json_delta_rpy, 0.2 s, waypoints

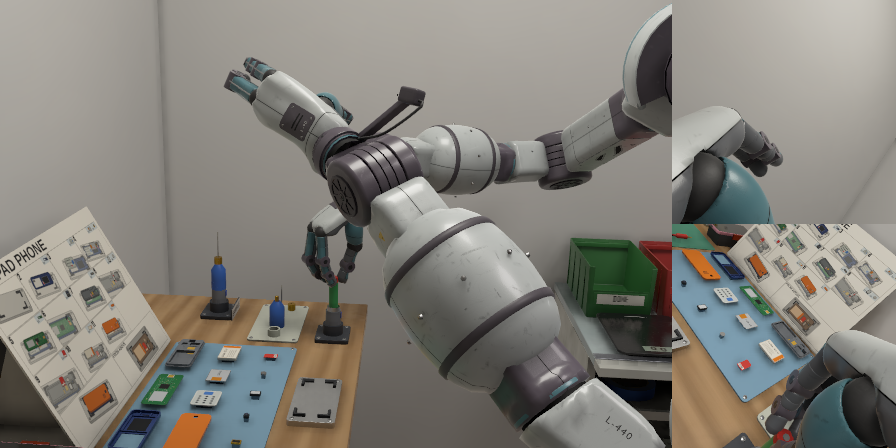R 632 -278 130, -1 0 -100, 87 50 -1, 7, tips 21 44 153, 34 70 155, 9 73 154. L 633 106 516, 16 -99 0, -89 -14 -43, 119, tips 21 14 152, 30 -130 154, 6 -130 154. Base. Camera 423 1155 630, 14 -95 -27, -99 -15 2

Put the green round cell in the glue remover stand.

{"right": {"position": {"x": -0.2, "y": -0.5, "z": -9.5}, "grip": 0.00, "thumb": {"thumb_x": 1.0, "thumb_y": 10.0, "thumb_z": -2.9}, "index": {"index_x": -0.8, "index_y": -5.8, "index_z": -1.9}, "middle": {"middle_x": -0.5, "middle_y": -4.7, "middle_z": -1.9}}, "base": {"forward": -0.2, "left": -0.2, "turn_left": 0.0}}
